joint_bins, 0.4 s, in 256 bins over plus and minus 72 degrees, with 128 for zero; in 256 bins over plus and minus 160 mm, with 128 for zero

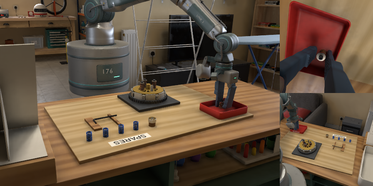R joints -21 68 61 0 50 -70, 695 255 30, 1 0 -100, -100 -1 -1, 27. Torso joints 249. Base. Camera 1462 -563 431, -82 47 -32, 49 87 1

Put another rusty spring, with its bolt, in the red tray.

128 121 131 128 132 129 85 128 128 128 128
